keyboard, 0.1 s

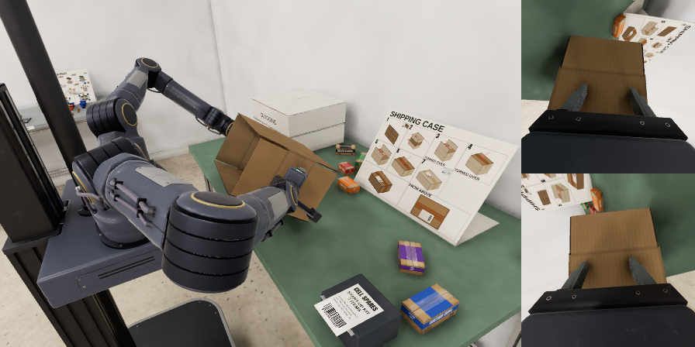R 56 436 724, 24 38 89, -55 81 -20, 77. L -44 436 1005, 76 38 -53, 55 -81 21, 77. Base. Camera 621, -4 48 88, 100 9 0

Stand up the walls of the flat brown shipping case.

R> d1 r3 s1 k2 e1 j5 L> d4 r3 k2 e1 j5 x1
